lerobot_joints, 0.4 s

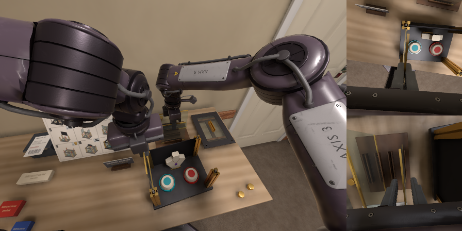R joints 113 -7 -129 68 -60 38 61, 545 26 154, -3 -1 -100, -97 -25 3, 24. L joints 151 34 -111 135 -64 44 32, 310 96 313, 3 1 -100, 33 -94 0, 2. Torso joints 748. Base. Head 3 46. Camera 136 5 641, 70 4 -72, 5 -100 0
{"right_j1.pos": 112.9, "right_j2.pos": -6.7, "right_j3.pos": -128.5, "right_j4.pos": 67.7, "right_j5.pos": -60.0, "right_j6.pos": 37.6, "right_j7.pos": 61.3, "right_grip.pos": 22, "left_j1.pos": 150.7, "left_j2.pos": 33.6, "left_j3.pos": -110.6, "left_j4.pos": 135.3, "left_j5.pos": -64.3, "left_j6.pos": 43.5, "left_j7.pos": 32.1, "left_grip.pos": 2, "t1.pos": 748.1, "forward.pos": 0.0, "left.pos": 0.0, "turn_left.pos": 0.0, "pan.pos": 2.9, "tilt.pos": 45.7}

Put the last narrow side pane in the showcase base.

{"right_j1.pos": 111.5, "right_j2.pos": -6.9, "right_j3.pos": -128.9, "right_j4.pos": 67.1, "right_j5.pos": -59.5, "right_j6.pos": 36.7, "right_j7.pos": 61.2, "right_grip.pos": 0, "left_j1.pos": 149.7, "left_j2.pos": 33.5, "left_j3.pos": -110.6, "left_j4.pos": 136.2, "left_j5.pos": -63.7, "left_j6.pos": 42.1, "left_j7.pos": 33.1, "left_grip.pos": 0, "t1.pos": 748.0, "forward.pos": 0.0, "left.pos": -0.1, "turn_left.pos": 0.0, "pan.pos": 3.1, "tilt.pos": 45.7}
